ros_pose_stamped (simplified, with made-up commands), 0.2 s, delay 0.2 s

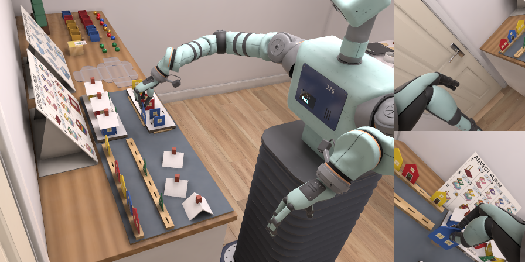R 501 -389 147, 8 0 -100, 99 -13 8, 0, tips 13 33 104, 14 44 106, 6 37 54. L 405 315 285, 0 0 -100, -100 0 0, 81, tips 13 10 103, 18 -89 104, 3 -90 105. Base. Camera 813 634 849, -37 -70 -60, -91 41 8
right_pose: {position: {x: 0.5014, y: -0.3888, z: 0.1471}, orientation: {x: 0.750, y: 0.660, z: 0.027, w: 0.026}}
right_gripper: {position: 0.0000}
right_thumb: {thumb_x: 0.0128, thumb_y: 0.0330, thumb_z: 0.1043}
right_index: {index_x: 0.0138, index_y: 0.0439, index_z: 0.1056}
right_middle: {middle_x: 0.0055, middle_y: 0.0374, middle_z: 0.0540}
left_pose: {position: {x: 0.4048, y: 0.3155, z: 0.2852}, orientation: {x: 0.707, y: -0.707, z: -0.001, w: 0.001}}
left_gripper: {position: 0.0806}
left_thumb: {thumb_x: 0.0127, thumb_y: 0.0103, thumb_z: 0.1033}
left_index: {index_x: 0.0178, index_y: -0.0890, index_z: 0.1043}
left_middle: {middle_x: 0.0034, middle_y: -0.0895, middle_z: 0.1053}
base: {forward: 0.0000, left: 0.0000, turn_left: 0.000}

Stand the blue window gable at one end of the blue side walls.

right_pose: {position: {x: 0.4632, y: -0.4349, z: 0.1218}, orientation: {x: 0.753, y: 0.657, z: 0.021, w: 0.024}}
right_gripper: {position: 0.0001}
right_thumb: {thumb_x: 0.0137, thumb_y: 0.0406, thumb_z: 0.1017}
right_index: {index_x: 0.0157, index_y: 0.0358, index_z: 0.1029}
right_middle: {middle_x: 0.0055, middle_y: 0.0374, middle_z: 0.0538}
left_pose: {position: {x: 0.4046, y: 0.3152, z: 0.2854}, orientation: {x: 0.708, y: -0.707, z: -0.001, w: 0.001}}
base: {forward: 0.0001, left: 0.0000, turn_left: 0.000}
